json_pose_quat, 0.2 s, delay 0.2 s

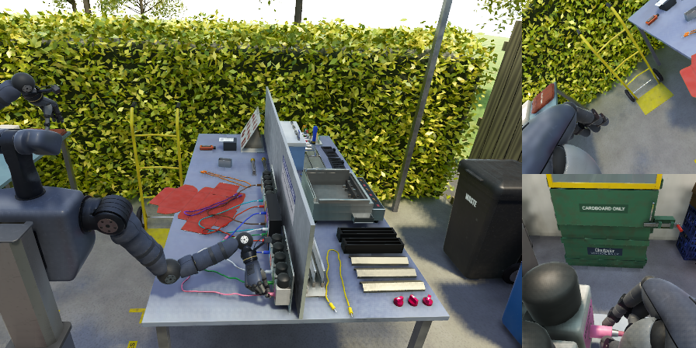R 84 -758 70, -13 -57 -81, -97 23 0, 0, tips 10 41 122, 15 63 126, 7 45 62, -10 43 56, -22 42 51. L 530 144 589, 0 0 -100, -100 0 0, 96, tips 15 12 123, 21 -106 124, 4 -106 125, -13 -107 122, -28 -104 102. Base. Camera -889 -631 1081, 89 -7 -45, -6 -100 4
{"right": {"position": [0.084, -0.758, 0.070], "rotation": [0.238, 0.591, -0.746, 0.191], "gripper": 0.000, "thumb": [0.010, 0.041, 0.122], "index": [0.015, 0.063, 0.126], "middle": [0.007, 0.045, 0.062], "ring": [-0.010, 0.043, 0.056], "little": [-0.022, 0.042, 0.051]}, "left": {"position": [0.530, 0.144, 0.589], "rotation": [0.001, 0.707, -0.707, 0.001], "gripper": 0.096, "thumb": [0.015, 0.012, 0.123], "index": [0.021, -0.106, 0.124], "middle": [0.004, -0.106, 0.125], "ring": [-0.013, -0.107, 0.122], "little": [-0.028, -0.104, 0.102]}, "base": [0.000, 0.000, 0.000]}

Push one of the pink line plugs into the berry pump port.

{"right": {"position": [0.080, -0.757, 0.071], "rotation": [0.221, 0.652, -0.694, 0.210], "gripper": 0.004, "thumb": [0.010, 0.036, 0.122], "index": [0.015, 0.067, 0.126], "little": [-0.021, 0.042, 0.051]}, "left": {"position": [0.530, 0.143, 0.589], "rotation": [0.000, 0.707, -0.707, 0.000]}, "base": [0.000, 0.000, 0.001]}
